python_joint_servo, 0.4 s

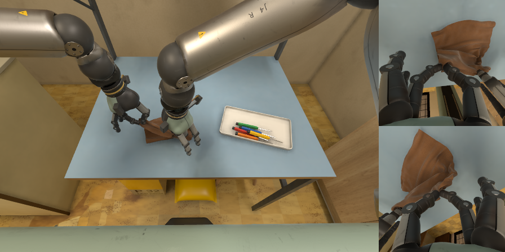R joints 119 4 -116 114 -56 7 -29, 440 42 85, 16 7 -98, -65 -74 -16, 0, tips 0 -14 144, 23 77 145, 0 2 146, -23 77 145. L joints 118 43 -122 116 -59 17 -107, 481 171 96, -1 -20 -98, 0 -98 20, 0, tips 0 11 145, 23 -78 145, 0 -5 147, -23 -77 145. Torso joints 678. Base. Camera 127 2 573, 57 -1 -82, -1 -100 0
right.servo_j([2.071, 0.070, -2.025, 1.996, -0.978, 0.114, -0.512])
right.gripper.move(0.000)
right.move_thumb(0.000, -0.014, 0.144)
right.move_index(0.023, 0.077, 0.145)
right.move_middle(0.000, 0.002, 0.146)
right.move_ring(-0.023, 0.077, 0.145)
left.servo_j([2.060, 0.752, -2.127, 2.032, -1.036, 0.290, -1.875])
left.gripper.move(0.000)
left.move_thumb(0.000, 0.011, 0.145)
left.move_index(0.023, -0.078, 0.145)
left.move_middle(0.000, -0.005, 0.147)
left.move_ring(-0.023, -0.077, 0.145)
torso.move(0.678)
base.move(0.000, 0.000, 0.000)

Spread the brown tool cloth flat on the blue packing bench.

right.servo_j([2.112, 0.137, -2.057, 2.001, -0.933, 0.185, -0.864])
right.move_thumb(0.000, 0.012, 0.131)
right.move_middle(0.000, -0.033, 0.119)
left.servo_j([2.079, 0.710, -2.106, 2.056, -1.069, 0.293, -1.813])
left.move_thumb(0.000, -0.015, 0.130)
left.move_index(0.023, -0.079, 0.145)
left.move_middle(0.000, 0.032, 0.119)
